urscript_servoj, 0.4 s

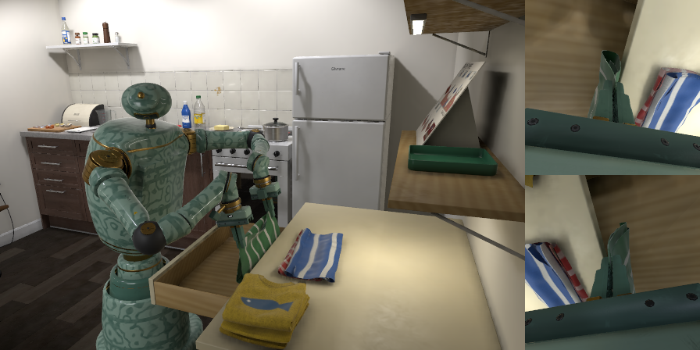R joints 71 27 -60 111 104 -135 28, 516 -111 836, 22 0 -98, -98 0 -22, 4. L joints 101 43 -97 114 100 -95 12, 521 169 836, 24 0 -97, 97 -1 24, 3. Torso joints 214. Base. Camera 992 -1148 1392, -34 90 -27, 94 35 -2
servoj([1.2441, 0.4780, -1.0547, 1.9363, 1.8160, -2.3559, 0.4813]) # right
rq_move(246) # right
servoj([1.7693, 0.7426, -1.6918, 1.9928, 1.7412, -1.6515, 0.2151]) # left
rq_move(247) # left
set_torso([0.214])
set_base([0.000, 0.000, 0.0000])

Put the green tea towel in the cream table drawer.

servoj([1.0213, 0.4839, -1.0390, 2.0139, 1.3974, -2.2107, 0.3460]) # right
rq_move(251) # right
servoj([1.6155, 0.7675, -1.7340, 2.0717, 1.3791, -1.5608, 0.3117]) # left
rq_move(254) # left
set_base([0.000, 0.000, 0.0002])
